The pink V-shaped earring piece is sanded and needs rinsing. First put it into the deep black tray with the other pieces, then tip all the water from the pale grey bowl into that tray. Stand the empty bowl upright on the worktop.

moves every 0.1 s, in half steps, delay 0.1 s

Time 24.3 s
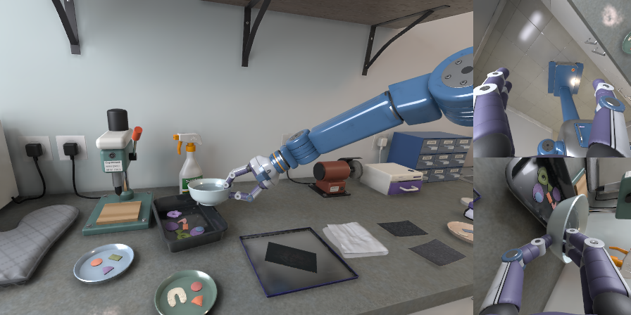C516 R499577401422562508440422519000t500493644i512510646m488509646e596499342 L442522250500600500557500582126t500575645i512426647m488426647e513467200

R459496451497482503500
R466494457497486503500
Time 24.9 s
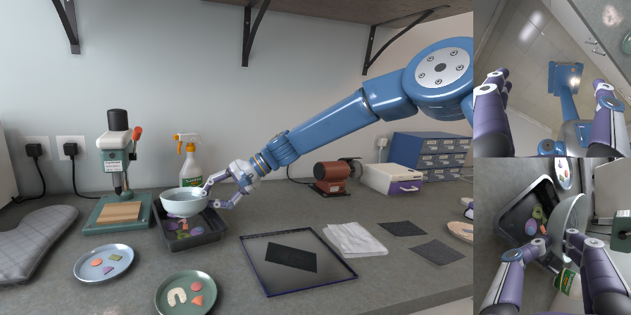C516 R487577390422562495438422512000t500493644i512511646m488509646e586498340 L442522250500600500557500582126t500575645i512426647m488426647e513467200

R507494498499500502500
hold
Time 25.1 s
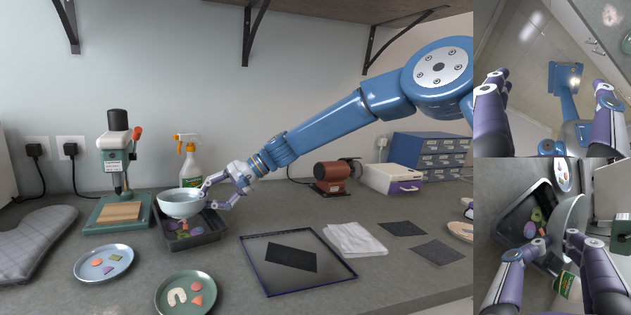C516 R486577389421562494438422512000t500493644i512511646m488510646e585498339 L442522250500600500557500582126t500575645i512426647m488426647e513467200

hold
hold
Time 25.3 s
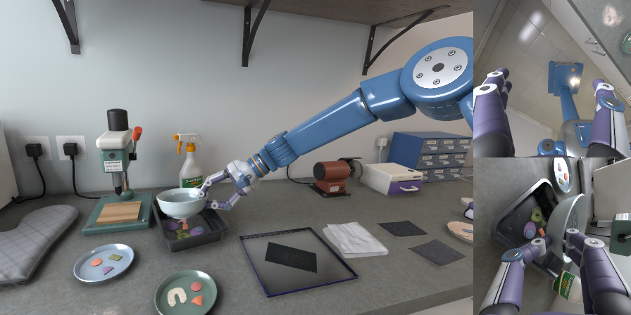C516 R486577389421561494438422512000t500493644i512511646m488510646e585498339 L442522250500600500557500582126t500575645i512426647m488426647e513467200

hold
R505498497491504503500
